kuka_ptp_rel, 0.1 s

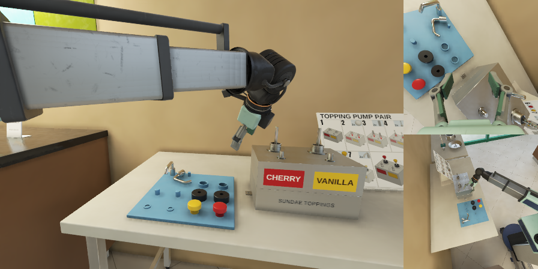R joints -41 94 131 126 37 -79 69, 541 611 982, -20 61 -77, 54 72 43, 74. Torso joints 612. Base. Camera 507 38 1100, -16 97 -19, 99 16 1

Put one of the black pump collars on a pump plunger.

PTP_REL {A1 -1.04, A2 -0.24, A3 0.0, A4 0.0, A5 -3.26, A6 -2.07, A7 -7.01}
